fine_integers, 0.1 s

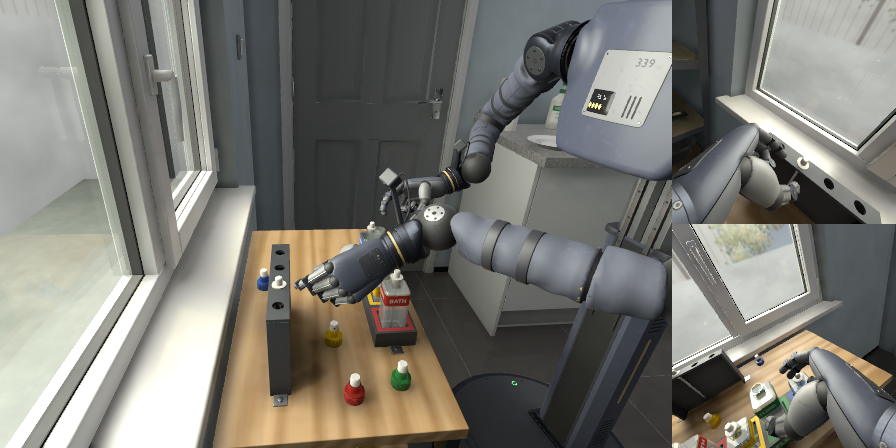R 402 -225 177, 66 49 -57, 60 -80 1, 63, tips 14 7 124, 24 85 126, 6 86 125, -10 40 66, -21 39 60. L 666 17 194, 55 -60 -58, -74 -67 0, 23, tips 15 -20 124, 15 -73 125, 7 -43 74, -10 -41 66, -21 -40 59. Camera 776 546 556, -25 -86 -44, -97 26 3
40158,-22503,17695,-24267,-8083,-12671,6314,1443,739,12421,2394,8546,12570,628,8560,12544,-957,4003,6553,-2147,3922,5964,66571,1708,19373,22876,-10191,11796,2318,1500,-2020,12433,1519,-7333,12537,665,-4344,7381,-981,-4061,6576,-2106,-3950,5894

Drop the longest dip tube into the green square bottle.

40138,-22503,17677,-24261,-8085,-12673,6373,1449,749,12423,2386,8547,12559,624,8577,12547,-957,4002,6559,-2132,3932,5966,68654,1971,19385,23210,-9519,12077,2314,1515,-2090,12434,1513,-7337,12538,665,-4358,7357,-984,-4058,6548,-2120,-3863,5959
